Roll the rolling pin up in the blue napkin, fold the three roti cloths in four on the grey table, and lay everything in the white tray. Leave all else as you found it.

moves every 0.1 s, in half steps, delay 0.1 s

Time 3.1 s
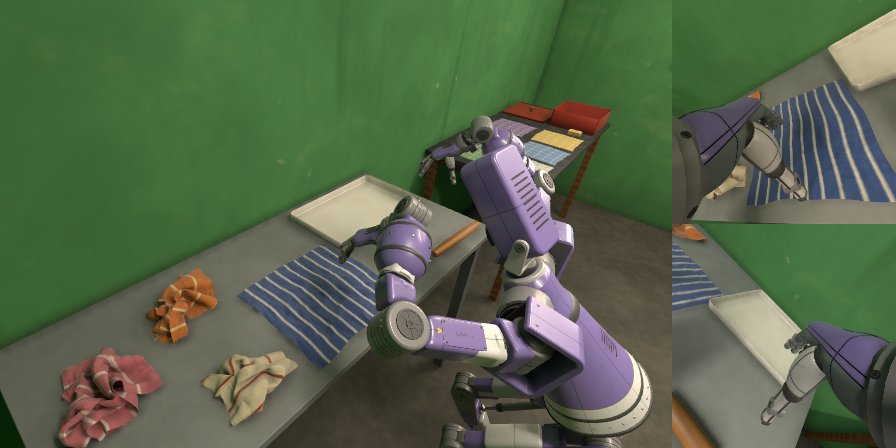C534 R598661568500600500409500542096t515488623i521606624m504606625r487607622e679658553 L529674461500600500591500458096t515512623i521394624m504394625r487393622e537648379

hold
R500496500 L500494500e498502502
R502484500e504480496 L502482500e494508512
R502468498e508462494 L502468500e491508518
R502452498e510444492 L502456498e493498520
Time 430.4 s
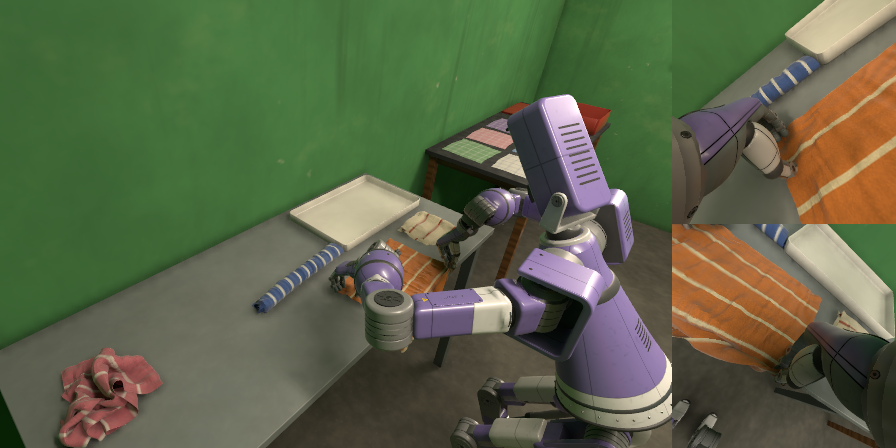C534 R604707503524595480428531562000t515539625i522552626m502546625r487547622e667670544 L521713475500600500576500435044t515483624i521424626m504424626r487423622e534647385

hold
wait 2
L500502500
L500504500
L500506500
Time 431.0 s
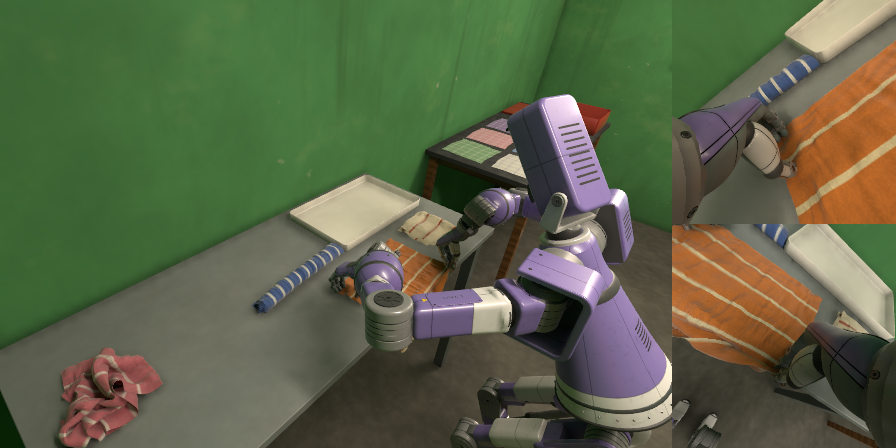C534 R604707503524595480428531562000t515539625i522552626m502546625r487547622e667670544 L521714475500600500576500435044t515483624i521424626m504424626r487423622e534648386

L500506500
L498506500m500499500
hold
L494506502i500499500
L490506506
L488506508i500498500
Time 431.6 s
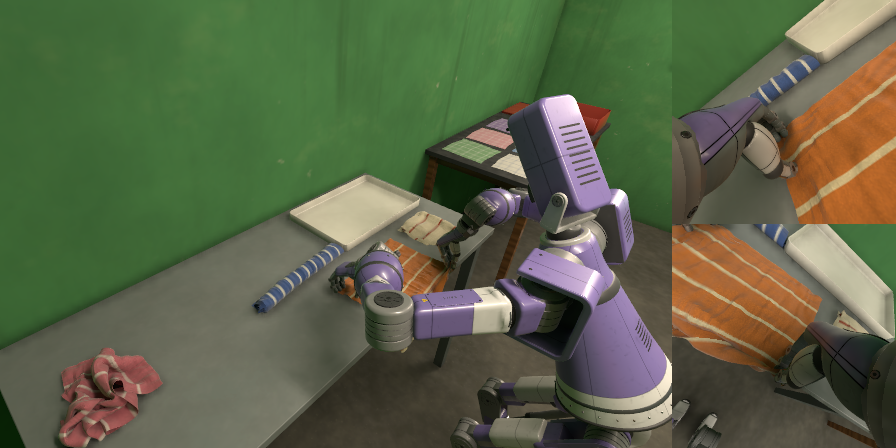C534 R604707502524595480428531562000t515539625i522552626m502546625r487547622e667670544 L520714476500600500576500435044t515483624i521425625m504424625r487423622e534648386

L488506508t500499500
L486506507i500498500
L486506507
L486506507i500498500m500498500
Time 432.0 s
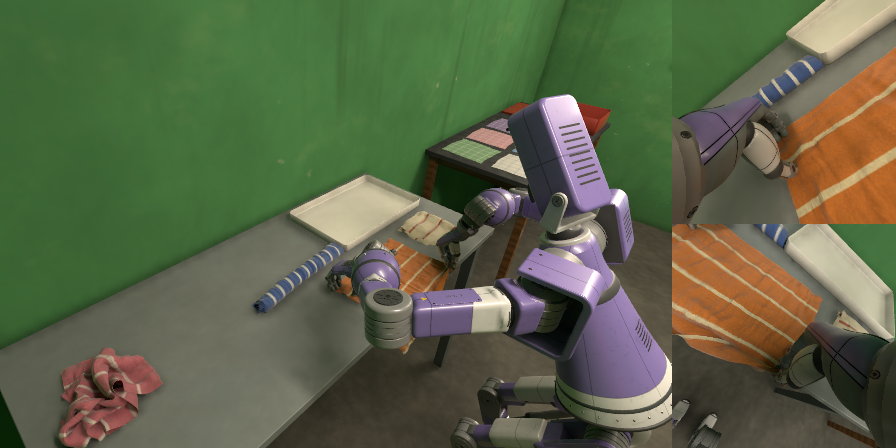C534 R604707502524595480428531562000t515539625i522552626m502546625r487547622e667670544 L518714477500600500576500435044t515483624i521424625m504424625r487423622e533648387

L486506507500500500500
L488506506
L492506504t500498500
hold
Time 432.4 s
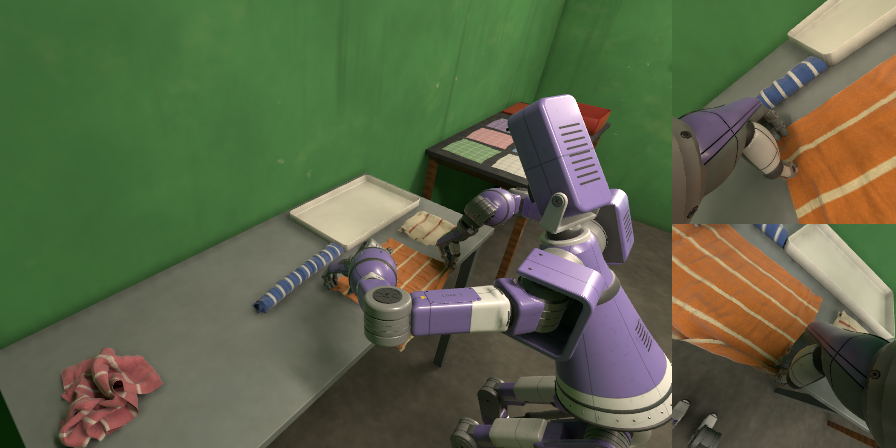C534 R604707502524595480428531562000t515539625i522552626m502546625r487547622e667670544 L515714479500600500576500435046t515484624i521423625m504423625r487423622e533648389

L498506500m499500500
hold
Li499500500
Lt500498500m500500501
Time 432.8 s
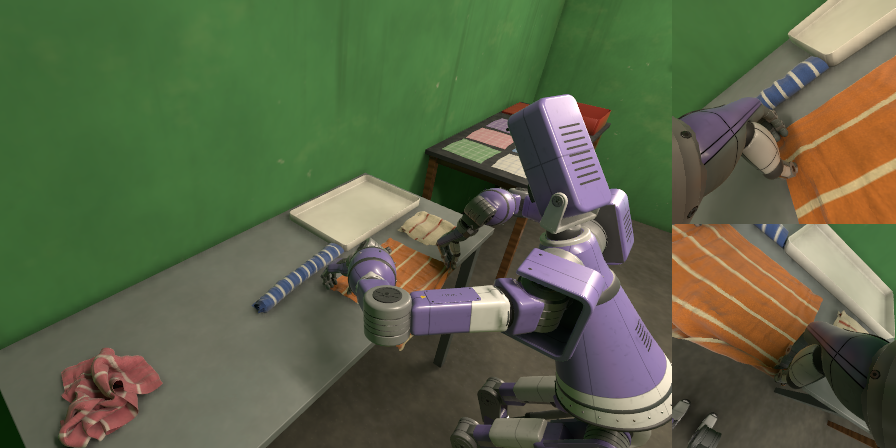C534 R604707502524595480428531562000t515539625i522552626m502546625r487547622e667670544 L515714479500600500576500435046t515483624i521423625m503423625r487423622e533648389

hold
Rt503530486i497481491m502493496r500501500 Lm501501501
R498502500t501519493i498489495m502498498r500502500 Li501501500
Rt500502499i499504500m501507500r500506500
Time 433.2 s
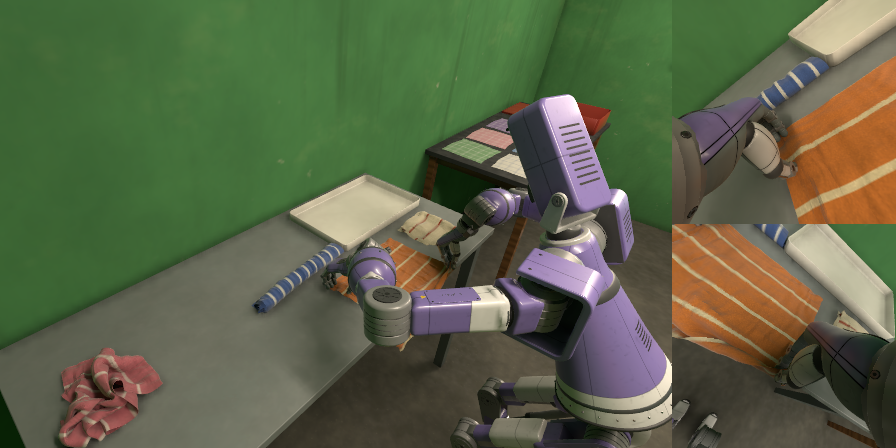C534 R604707503524595480428531562000t515540625i521552626m502547625r487548622e667670544 L514714479500600500576500435044t515482625i520423625m504424626r487423622e533648389

R498504500t500497500i500506500m501506500r499508501
R500504500i499503499m501508500r500507500
R500504500t499495500i499502499m501506500
R500504500t500495500i500503499m501507500r501505499
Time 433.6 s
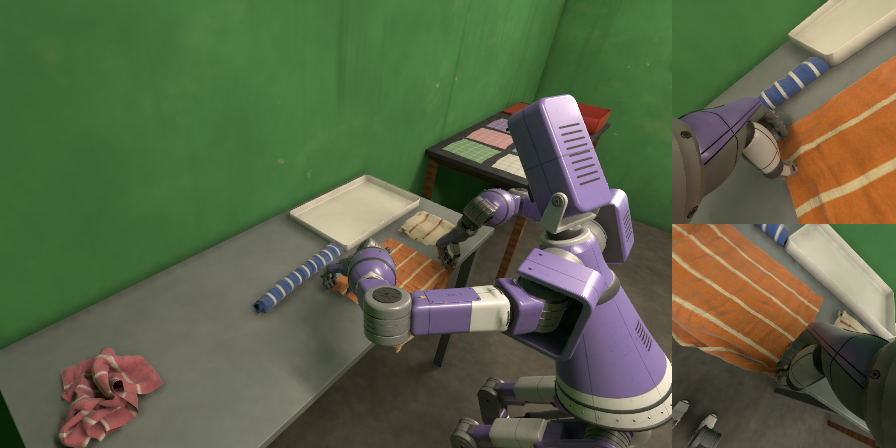C534 R604707502524595480428531562003t515538625i521557626m504555625r487556622e667670544 L514714479500600500576501435044t515482625i521424625m504424626r487423622e533648389

R498504500t500497500i500503500m500503500r500503500 Lt500499499
R498504500t500495500i500505500m500505500r500506500 Lm500499499
R498504500t500491500i500509500m500509500r500509500
Rt500491500i500509500m500509500r500509500 Lt500501500m500499500
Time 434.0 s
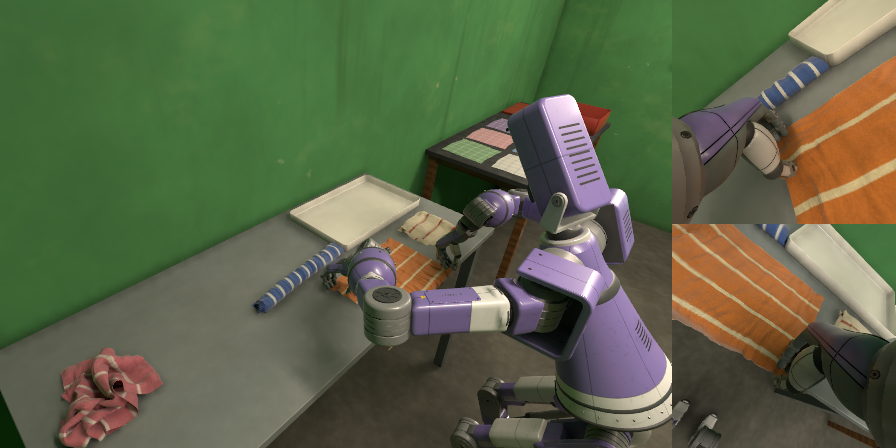C534 R603708502524595480428531562013t515533624i521561625m504562625r488561622e667671544 L514714479500600500576501435043t515482624i521424625m504424625r487423622e533648389

Rt500493500r500507500
L500508498t500501501m500500501
hold
Lt500501501
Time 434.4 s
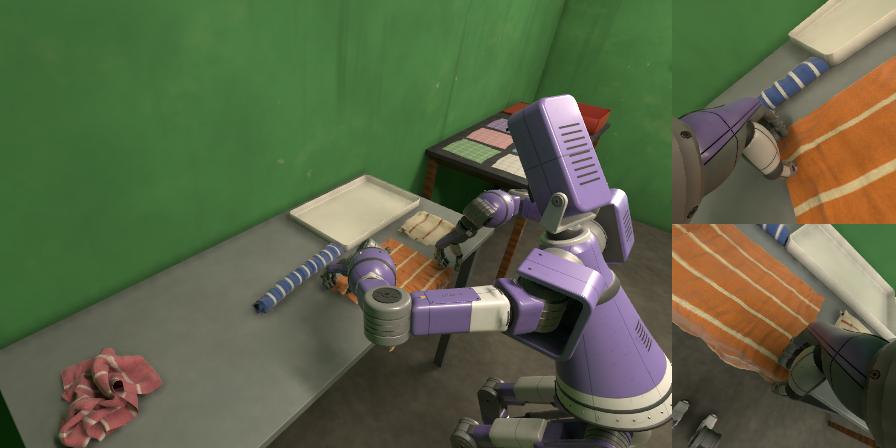C534 R603708502524595480428531562029t515525624i521569625m504569625r488569622e667671544 L514714479500600501576501435043t515482624i521424625m504424625r487423622e533648389

Rt500499500i500501500m500501500r500501500 L500506498
R500496502500500502500
R498492502t500499500i500502500m500501500r500501500 Lt500502500
R496484504504500504500t500497500i500503500m500503500r500503500 L502508498
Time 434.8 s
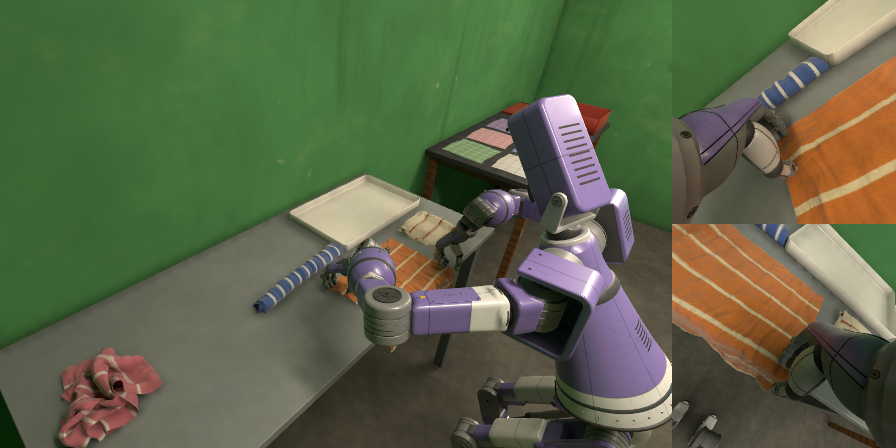C534 R603708503523595480427531562031t515524624i521570625m504570625r487570622e667671544 L514714479500600500576500435043t515482625i521424625m504424625r487423622e533648389

R492478508506500506500t500498500i500502500m500501500r500502500
R490478512506500508500t501496500i500504500m500504500r500504500
R485482515506500508500t501498500i500501500m500501500r500501500 Lt500502500
R477488521508500510500t500497500i500503500m500503500r500503500
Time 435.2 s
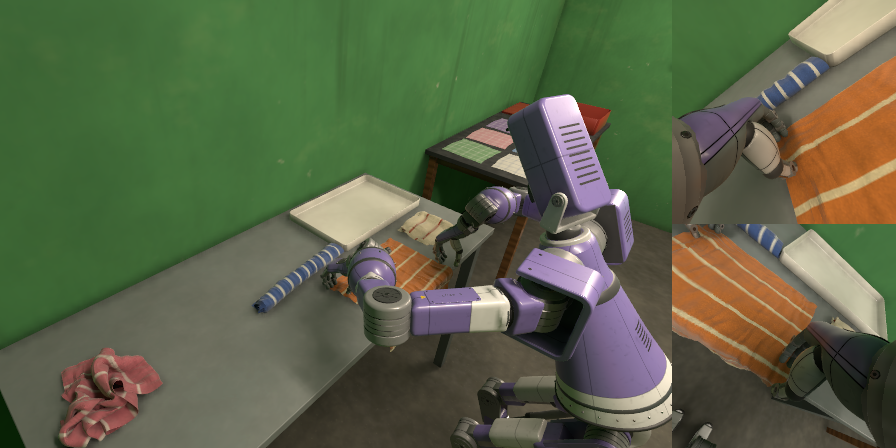C534 R601704504519597483426525563037t515521624i521573625m504573625r487574622e667669545 L514714479500600501576501435043t515482624i521424625m504424625r487423622e533648389

R467494527510500510500i500501500r500501500
R459496534510500510500t500498500i500502500m500502500r500502500e494492502
R452498540510500510500e490490502
R450498544510502510500t500499500m500501500
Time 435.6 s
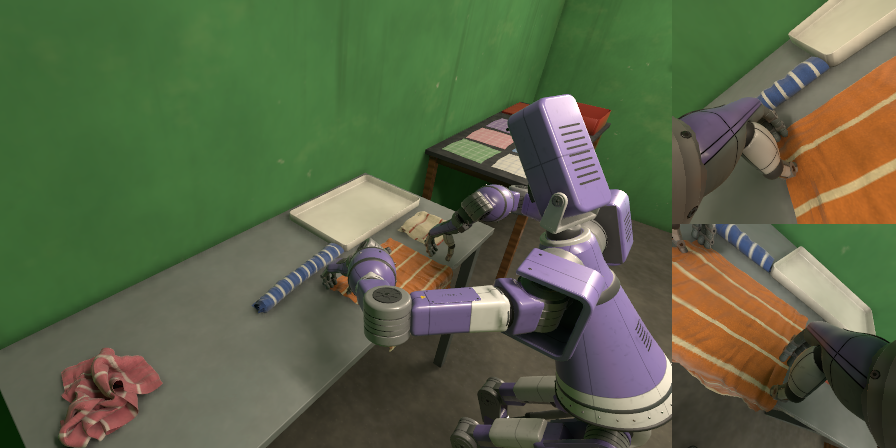C534 R594702511512599489425516564041t515519624i521575625m504575625r487576622e666668545 L514714479500600501576501435044t515483624i521424625m504424625r487423622e533648389

R448498546510500510500t500499500r500501500
R448498546508500510500 L500506498
R452500542506500508500
R456502538506500506500
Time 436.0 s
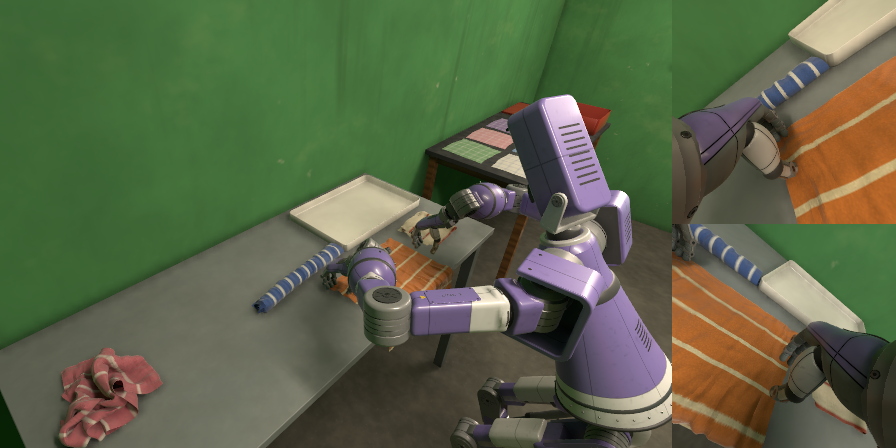C534 R583702520505600495424507565043t515518624i521576625m504576625r487577622e664667545 L514714479500600500576501435044t515483624i521424625m504424625r487423622e533648389

R459502534506500506500 Lm499500500
R463506533
R465510531502500504500 L502508498
R467514531502500504500e488500498
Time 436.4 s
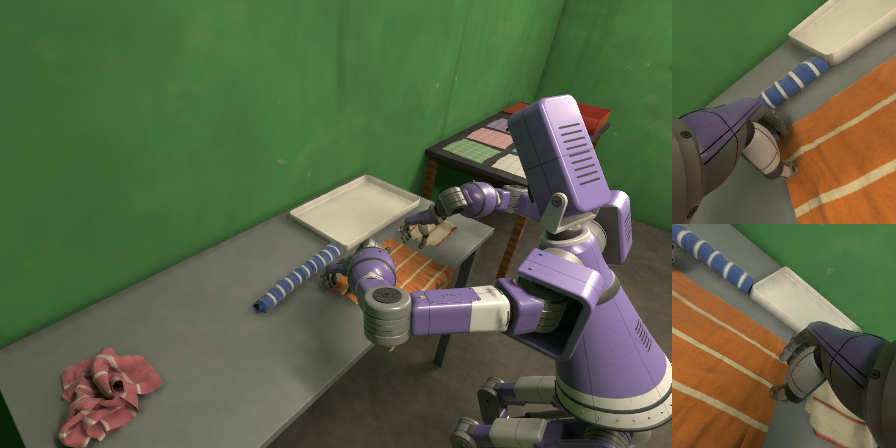C534 R575703527502600498424503565043t515518624i521576625m504576625r487577622e661668544 L514714479500600500576501435044t515483624i521424625m503424625r487423622e533648389

R469518527504500504500e488500498 Lt500501501
R471518527 L500506498m501500500
R473516523
R479514517 L500508498
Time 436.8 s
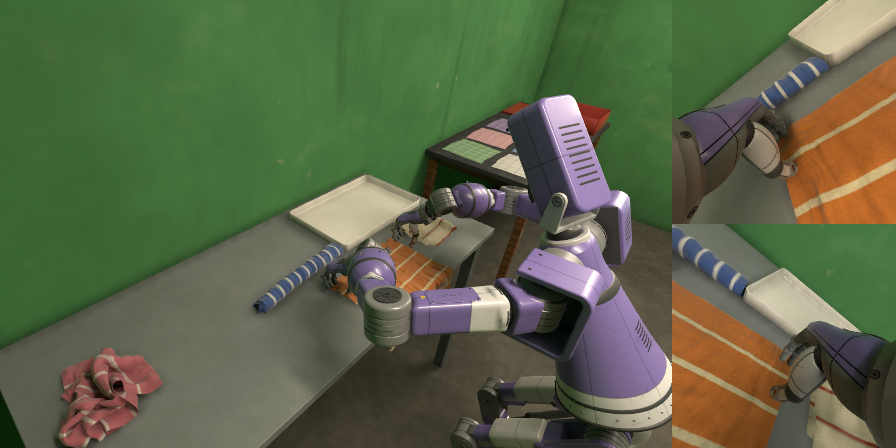C534 R569706533500600499424501565043t515518624i521576625m504576625r487577622e658668544 L514714479500600500576500435044t515482625i521424625m504424625r487423622e533648389

R486510509
R494506506
L500506498
Lt500502500
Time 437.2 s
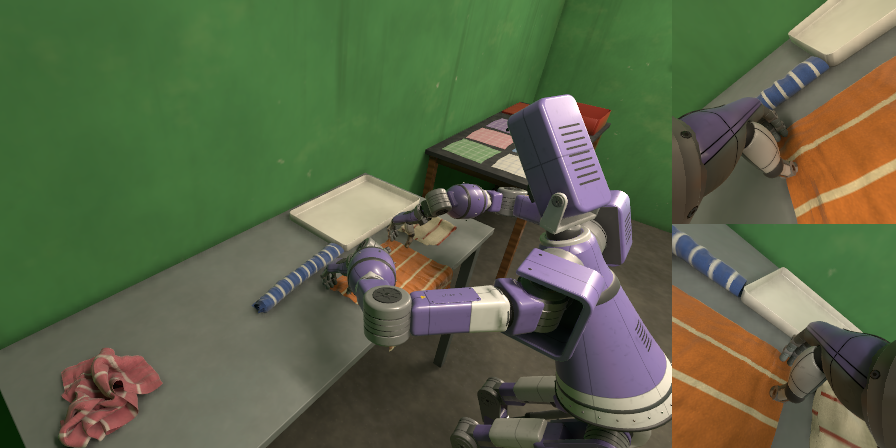C534 R566708534500600499424501565043t515518624i521576625m504576625r487577622e656669543 L514714479500600500576500435044t515482625i521424625m504424625r487423622e533648389

hold
Ri500501500
L502504498t499502499
Rt500499500i500501500m500501500r500501500 L502498498t499503499i500499500m500499500
R502498498 L502490498
R504496496t500498500i500501500m500502500r500502500 L502482498t500502500i500498500m500498500r500498500
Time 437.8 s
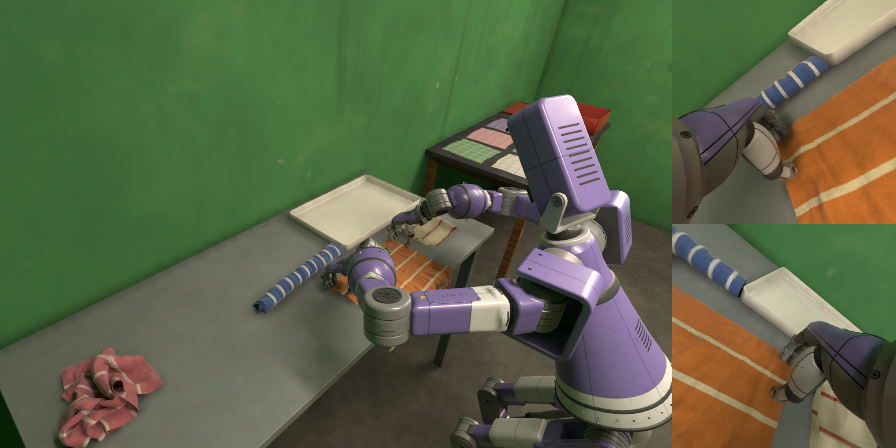C534 R566708534500600499424500565044t515517624i521577625m504576625r487577622e657669543 L515714479500600500576500435046t514485624i521424625m504423625r487423622e533648389

R508496492t500498500i500502500 L506478498t501500500
R510496490 L508476496t501501500i500498500m500498500r500497500
R515496487t500497500i500503500m500503500r500503500 L514478489i500497500m500497500
R521496485t500499500i500501500m500501500r500501500 L521484481i500498500m500498500
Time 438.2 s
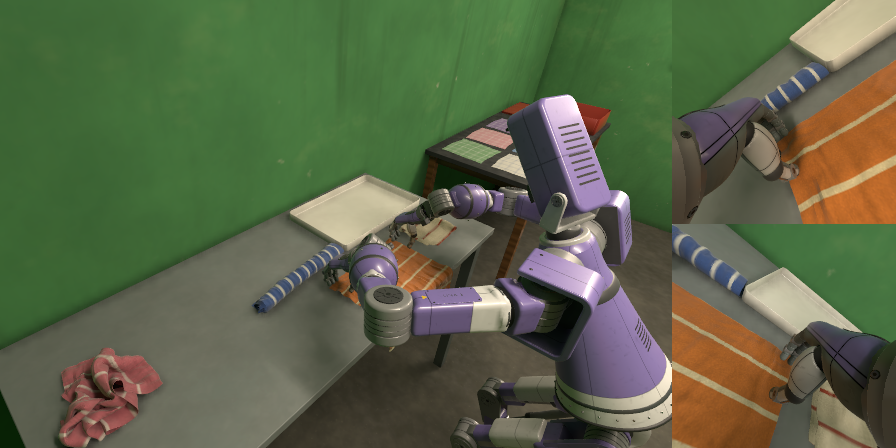C534 R568707533500600500424500565048t515516624i521578625m504578625r487579622e658669543 L516709478500600500576500435050t515486624i521422625m504421625r487420622e533647388

R527496481t500495500i500505500m500505500r500505500 L531486473t500504500i500496500m500496500r500496500
R531494477t500499500i500501500m500501500r500501500 L537488467t500502500i500499500m500499500r500498500
R535494473t500494500i500506500m500506500r500506500 L543490464t500505500i500495500m500495500r500495500e505492462
R535496473502500500500t500499500i500501500m500501500r500501500e520496505 L544492462500500500500t500501500i500499500m500499500r500499500e507492466
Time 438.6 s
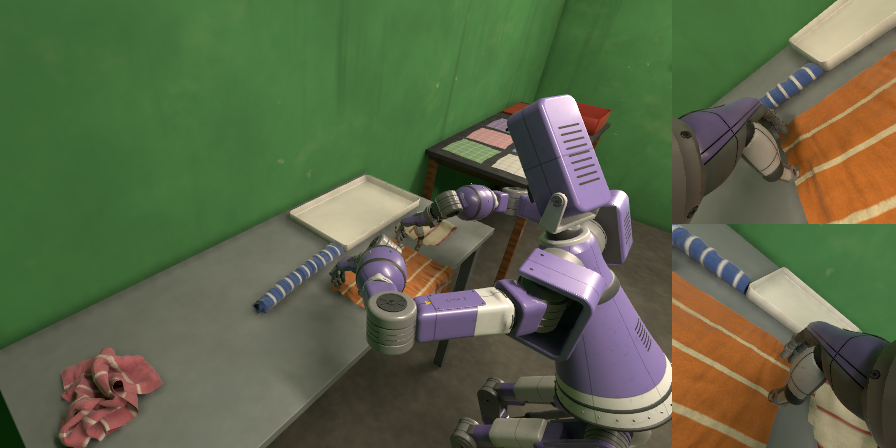C534 R574706529500600500424500565054t515512624i521582625m504582625r487582622e661669544 L523707472500600500576500435055t515488624i521418625m504418625r487417622e534646382

R537500473t500494500i500505500m500505500r500505500 L544496462t500505500i500495500m500495500r500495500e507494464
R535500475t500499500i500501500m500501500r500501500 L539500466500500500500t500501500i500499500m500499500r500499500
R535508473t500495500i500504500m500504500r500504500 L537508467t500504500i500496500m500496500r500496500
R535506473t501499500i500501500m500501500r500501500 L535510469t500501500i500499500m500499500r500499500
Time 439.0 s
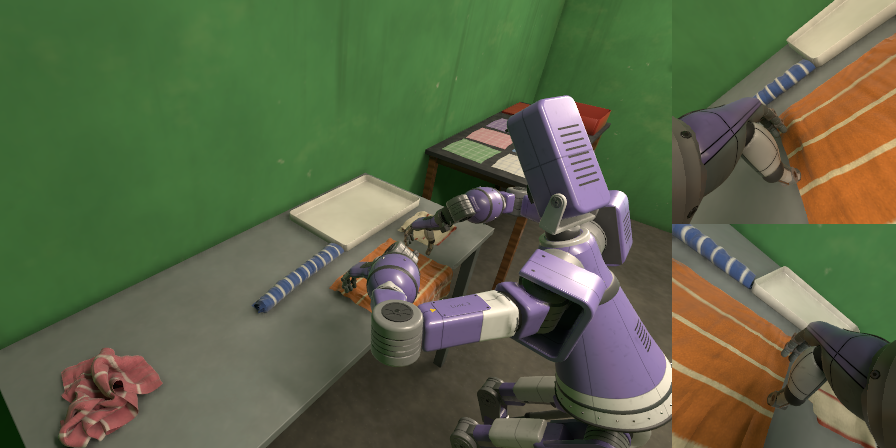C534 R581706524499600501424499565062t514508624i521586625m504586625r487586622e665669545 L531706465499600501576501435063t515492624i521415625m504414625r487414622e536645376

R533510473t501497500i500503500m500503500r500503500 L533512471t500504500i500497500m500497500r500497500
R531514475 L531514473
R523516481t500498500 L523516479
R517516487 L515516487
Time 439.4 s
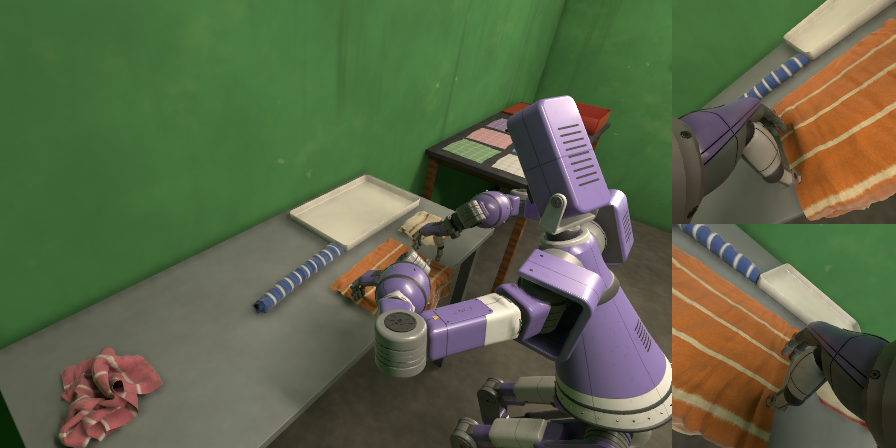C534 R588708518499600500424499565068t515505624i521589625m504588625r487589622e669671544 L538709459499600501576501435069t515495624i521412625m504411625r487411622e537647371

R508514494 L508518494
R504516496 L506518496
R502516498 L504518498
R502516498 L502516498
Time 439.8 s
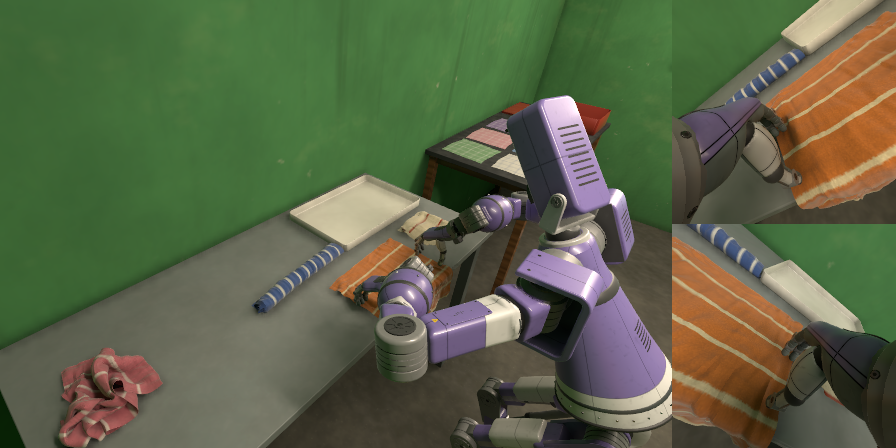C534 R590712517500600500424499565069t515505624i521589625m504589625r487589622e671673544 L540712458500600500576501435069t515496624i521411625m504411625r487411622e538648370

R502514500 L500512500
R500510500e504496500 L500508500
R500506500
L500502500
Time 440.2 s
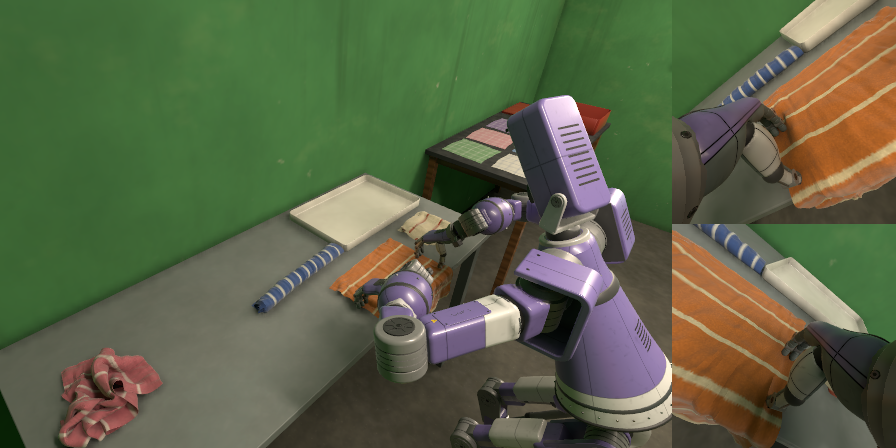C534 R590714517500600500424500565069t515505624i521589625m504589625r487589622e671673544 L540714458500600500576501435069t515496624i521411625m504411625r487411622e538649370

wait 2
L500502500
R500502500 L500504500
R500506500 L500506500
R500508500 L500508500
R500508500
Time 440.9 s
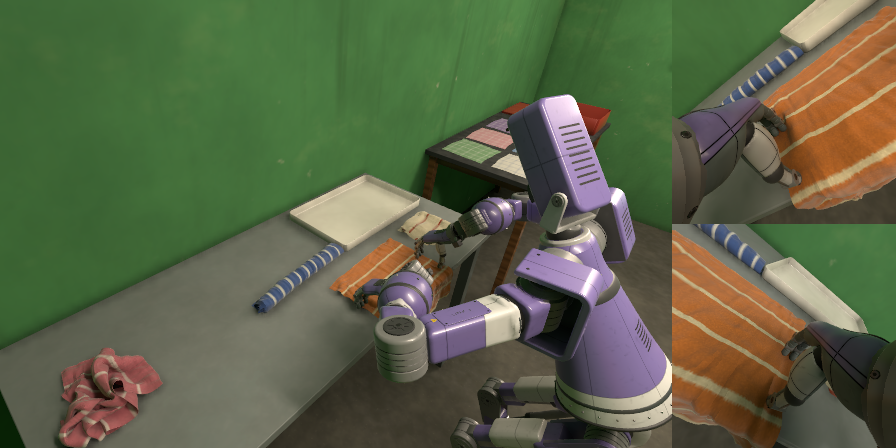C534 R590714517499600501424499565069t515505624i521589625m504589625r487589622e672673543 L540714458499600501576501435070t515496624i521411625m504411625r487411622e538649370

Lt500499501m500499501
Rm500501500
Lt501499501m500498501
hold
Lt501499500
Rm501501501 L500508498
R500508500498500498500t500504500i500495500m500496501r500496500 Lt501497500i500505500m500504500r500504500
R500506500t500505500m500495500r500495500 L500506498t500496500i500506500m500505500
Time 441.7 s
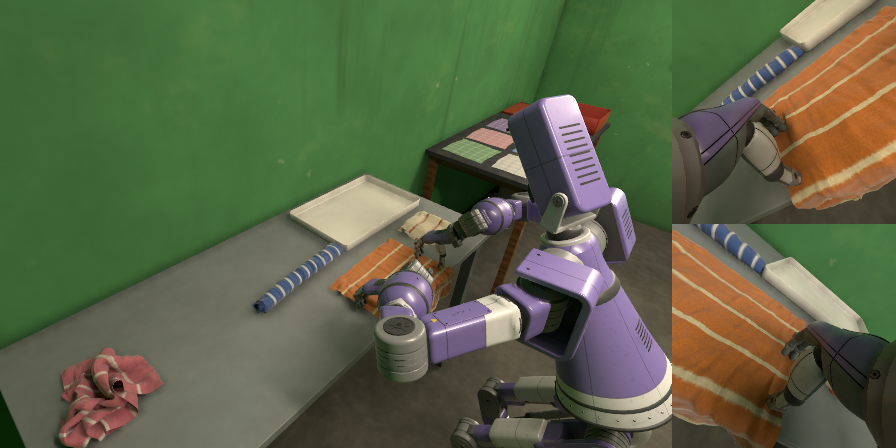C534 R590714517500600500424499565069t515505624i521589625m504589625r487589622e672673543 L540714458499600501576501435069t515496625i521411625m504411625r487411622e538649370

Ri500495500r500495500 Li500506500r500505500
Rt500505500i500495500m500495500r500495500 L500506500t500496500i500505500m500505500r500505500
Ri500495500m500495501r500495500 Lt500496500i500505500m500505500r500505500
Rt500505500i500495500m500495501r500495500 Lt500496500i500505500m500505500r500505500
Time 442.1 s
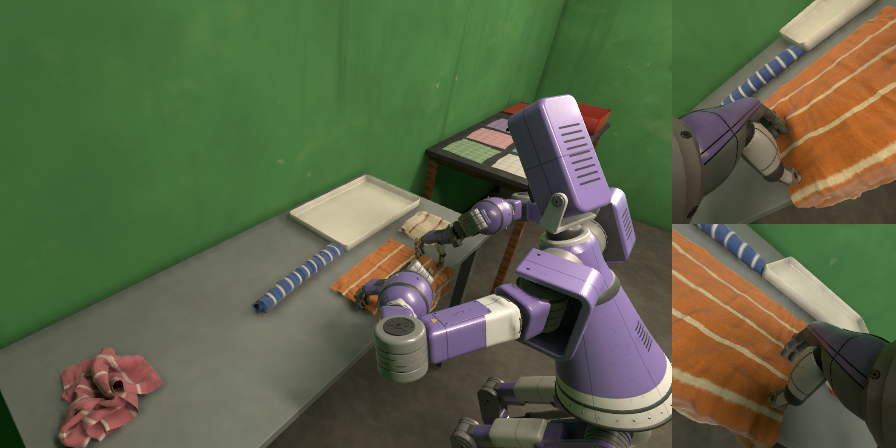C534 R590714517500600500424500565059t515509624i521583625m504584625r487583622e671673544 L540714458500600500576501435062t514494624i521419625m504416625r487417622e538649370

Rt500505500i500495500m500495500r500495500 Lt501495500i500505500m500505500r500505500
R500508498i500495500m500495500r500495500 Li500505500m500505500r500505500
Rt500504500i500495500m500495500r500495500 L500508500t501495500i500505500m500505500r500505500
Rt500505500i500495500m500495500r500495500 Lt500494500i500505500m500505500r500505500
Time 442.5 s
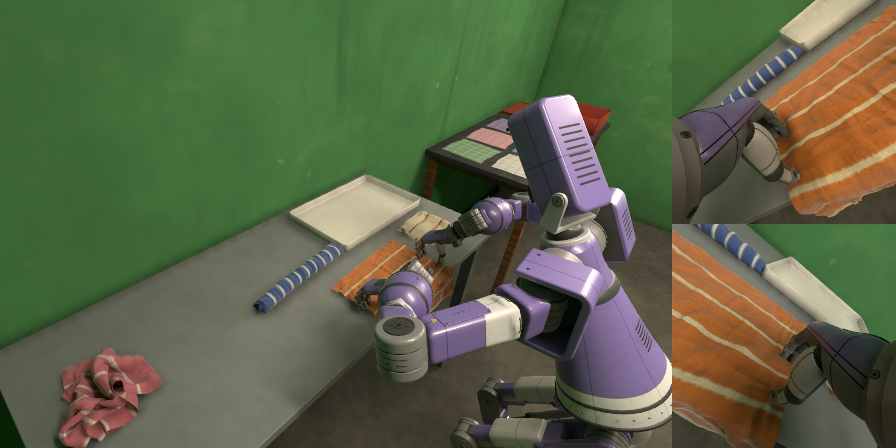C534 R590714517500600500424500565051t515512624i521578625m504579625r487576622e671673543 L540714458500600501576501435054t515492624i521424625m504422625r487423622e538649370

R502508500i500495500m500496500r500495500 Li500505500m500504500r500506500
Rt500505500i500495500m500496500r500495500 L498506498t501494500i500505500m500504500r500506500
Rt500505500i500495500m500496500r500495500 Lt501494500i500505500m500504500r500506500
Rt500505500i500495500m500496500r500495500 Lt501494500i500505500m500504500r500506500
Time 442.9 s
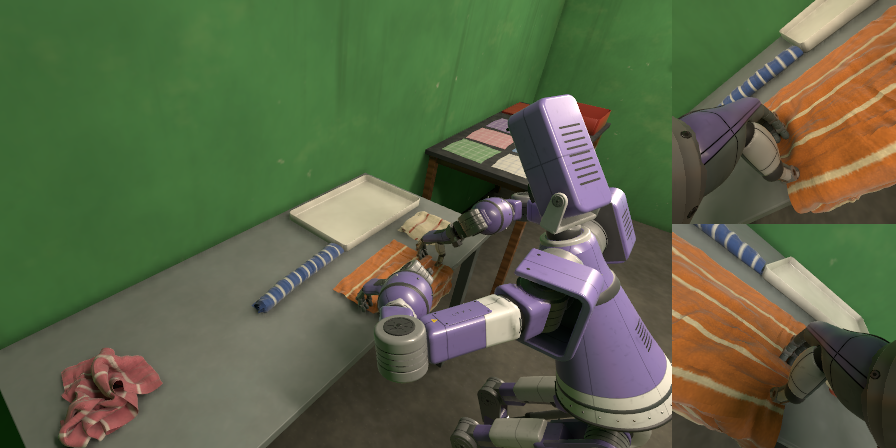C534 R590714517500600500424500565043t515516624i521574625m504573625r487570622e671673543 L540714458500600501576501435045t515488624i521430625m504427625r487430622e538649370

R500506500t500505500i500495500m500496500r500495500 Lt500494500i500505500m500504500r500506500
Rt500505500i500495500m500496500r500495500 L500508500t500494500i500505500m500504500r500506500
Rt500506500i500495500m500496500r500495500 Lt500494500i500505500m500504500r500506500
R500508500t500506500i500495500m500496500r500495500 L500506500t500493500i500505500m500504500r500506500
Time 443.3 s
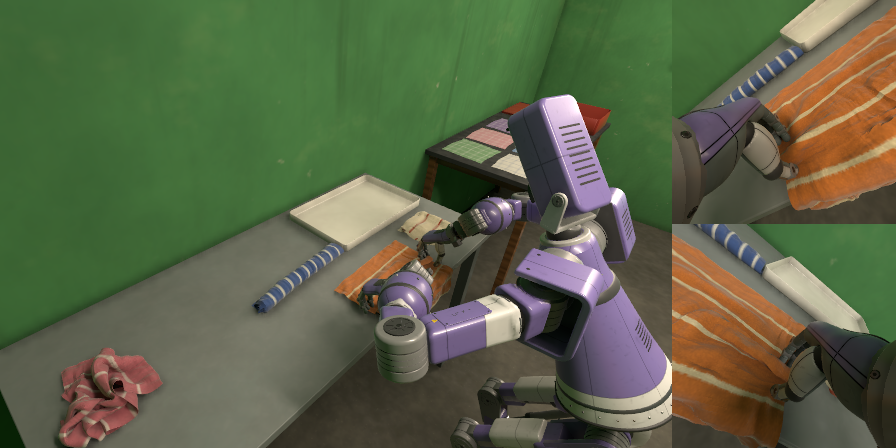C534 R590714517500600500424500565033t515520625i521569625m504569625r487564622e671673543 L540714458500600501576501435036t514484624i521435625m504432625r487438622e538649370

Rt500506500i500495500m500496500r500494500 Lt501493500i500505500m500504500r500506500
Rt500506500i500495500m500496500r500494500 Lt501493500i500505500m500504500r500506500
Rt501507500i500495500m500496500r500494500 Lt501493500i500505500m500504500r500506500
R502506500t501507500i500495500m500496501r500494500 Lt500493500i500505500m500504500r500506500
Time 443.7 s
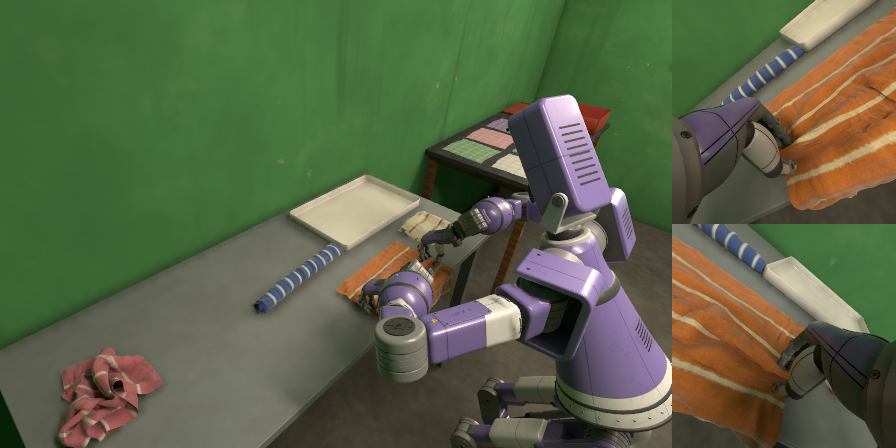C534 R590714517500600500424500565023t514525625i521563626m504564625r487557622e671673543 L540714458500600501576501435025t515479625i521441626m504437625r487445622e538649370

Rt501507500i500494500m500496501r500494500 Lt500493500i500506500m500504500r500506499
Rt500508499i500494500m500495500r500494500 Lt500493500i500506500m500504500r500505499
Rt500508499i500494499m500494499r500495500 Lt501492499i500506499m500505500
Rt500508500i500494500m500494500 Lt501492500i500506499m500505500
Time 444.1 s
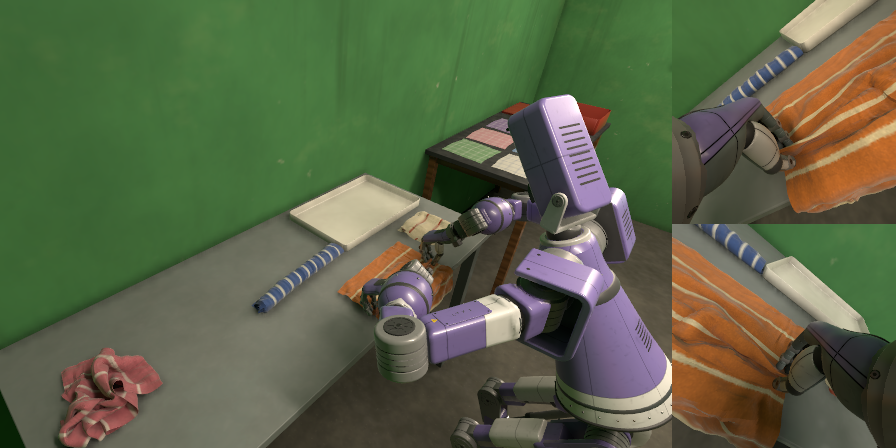C534 R590714517500600500424500565011t515531625i521557626m504558626r487549622e671673544 L540714458500600501576501435013t514472625i522447626m504442625r487452621e538649370

Rt500506500i500494500m500495500 Lt501492500i500505499m500505500
Rt500507500i500494500m500495500 Lt500493500m500505500
R498508502t500508499i500493498m500494499 L498508500t500492499m500505500
Rt500504499m500494500 Lt500491499m500505500
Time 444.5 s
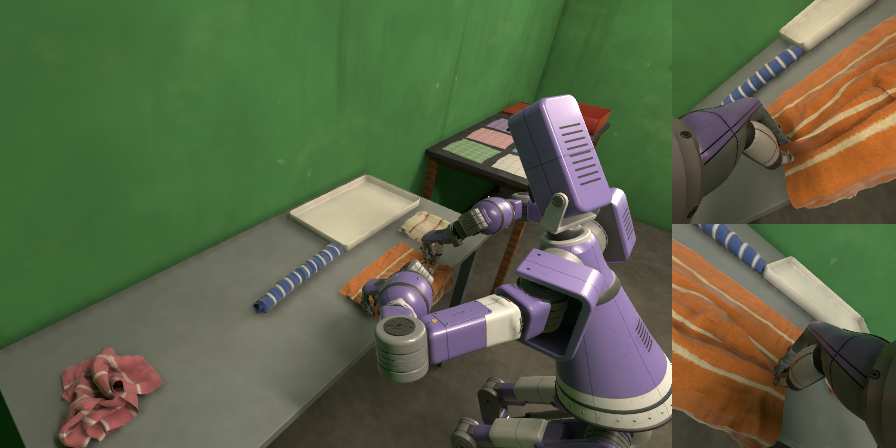C534 R590714517500600500424500565001t515535626i521551626m504553626r487547622e671673544 L540714458500600500576500435002t515467625i522452625m504448625r487453621e538649370

R500508502t501510498i499496499m500498499 L498506500t501494499i499502499m500502500
Rt502523492i498490496m501494497 Lt502485496i498508497m500502499
R500506500t504535485i497483492m501491494 Lt503474489i498515493m501506496
Rt505539481i498480490m501489494 Lt505464483i497521490m501509495
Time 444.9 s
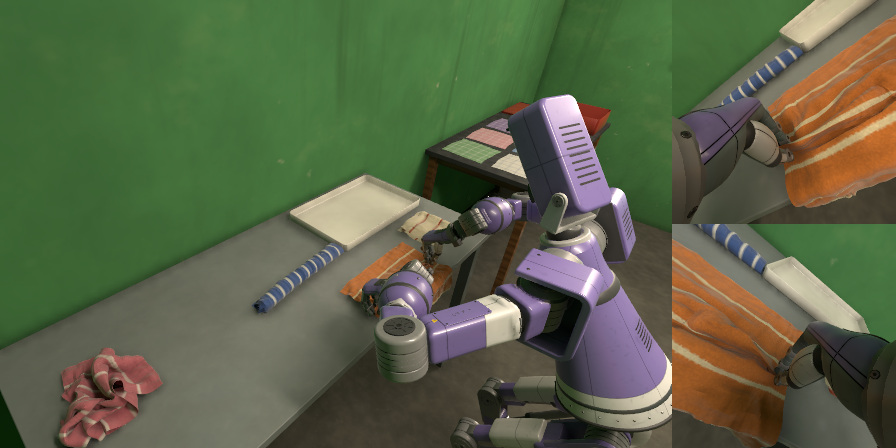C534 R590714517500600500424500565000t515536626i521549625m504551626r487547622e671673544 L540714458500600500576500435000t514464625i521451625m504451625r487453621e538649370

hold
R500506502 L498506500
Lm500508495
hold
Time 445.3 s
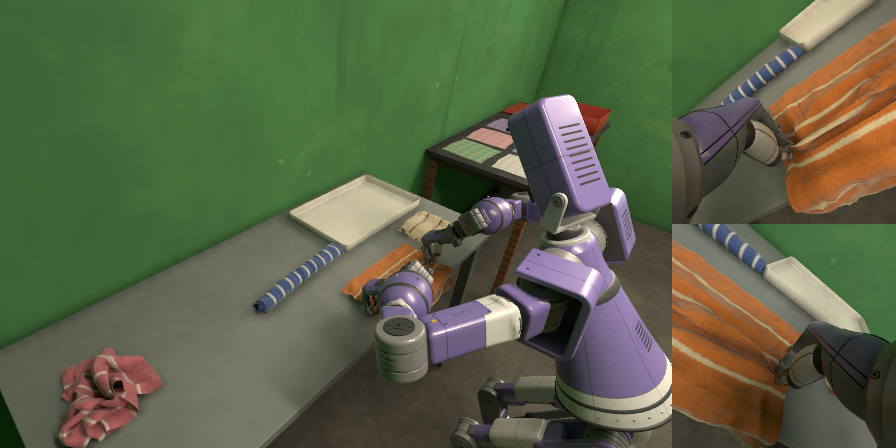C534 R590714517500600500424500565000t514538625i521550625m503550625r487547622e671673543 L540714458500600501576501435000t514462625i522452625m505452625r487453621e538649370

hold
L498506500
hold
hold
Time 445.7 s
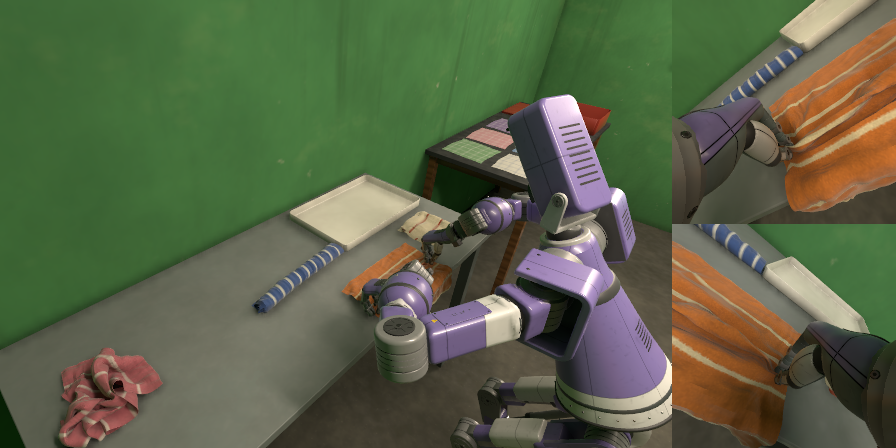C534 R590714517500600500424500565000t514538625i521550625m503550625r487547622e671673543 L540714458500600501576501435000t514461624i522452625m503452624r487453621e538649370

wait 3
R500504502 L498504500
R500500502 L498500500
R502494502 L498492500
R502484500502500500500 L500484500
R502476500 L500474500
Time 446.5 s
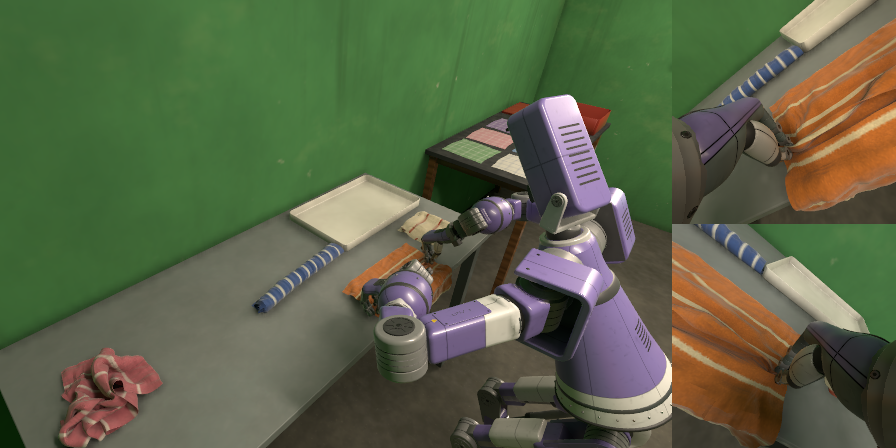C534 R590714517501600499424501565000t515539625i521550626m503550625r487547622e671673544 L540714458500600500576500435000t514461624i522452625m503452624r487453621e538649370

R500472500 L500470500
R500468500 L498466500
R502464500 L500464498498500500500
R502460498 L500460500
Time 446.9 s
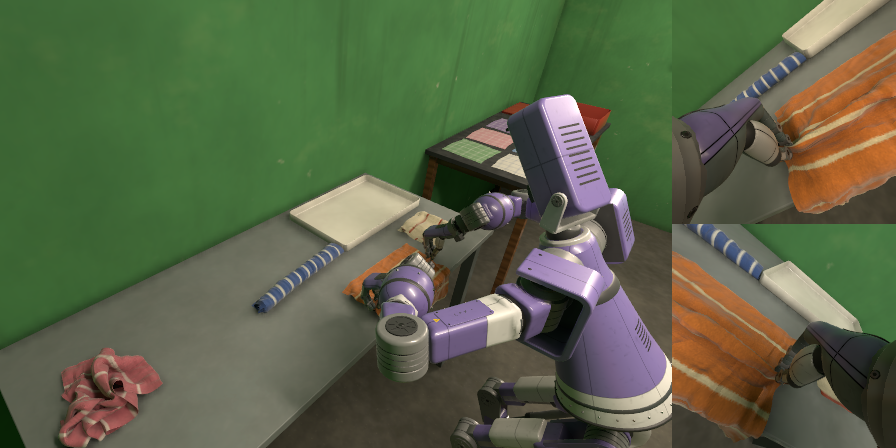C534 R590708517500600500424500565000t514540625i521551626m503549625r487547622e670671544 L540708458500600500576501435000t514461624i522452625m503452624r487453621e538647369

R502458498 L500458500
R500456498 L500454500500500498500
R500454500 L502454498498500498500
R500450500498500498500e486470507 L502448500498500498500
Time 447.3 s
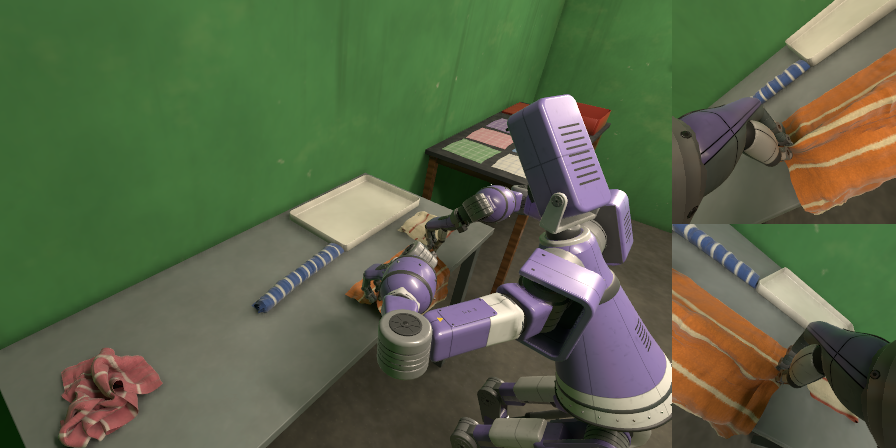C534 R590701517500600500424500565000t514540625i521551626m503549625r487547622e668667545 L540701458500600500576500435000t514461624i522452625m503452624r487453621e538644368

R502446498 L502446500
R502444498498500498500 L500444498498500498500e500472500
R502440498498500498500e490484506 L500440498e502470500
R500436498498500498500e484448507 L502438498498500498500
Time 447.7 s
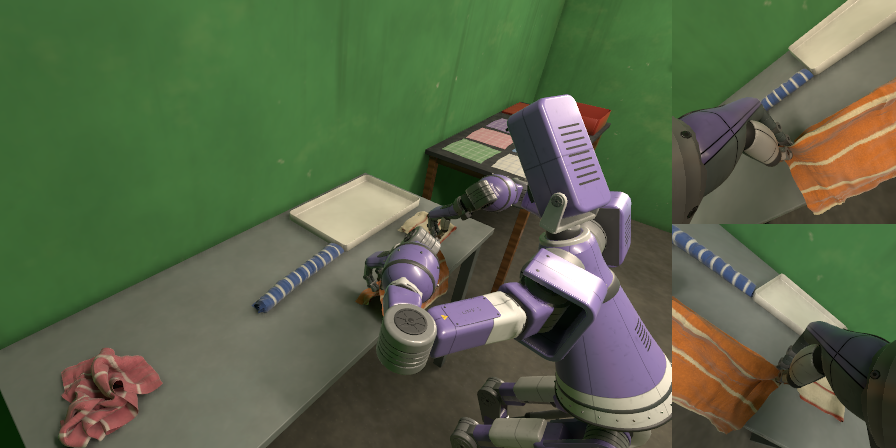C534 R591689516501600499424501565000t514540625i521551626m503549625r487547622e666662547 L540688457501600499576498435000t514461624i522452625m503452624r487453621e539640368

R500436498498500498500e492424512 L502438500498500498500
R502438500498500498500e496422508 L502440498498500498500
R502442500498500498500e500436504 L502440498498500498500
R502456500498500498500e498452500 L502456498
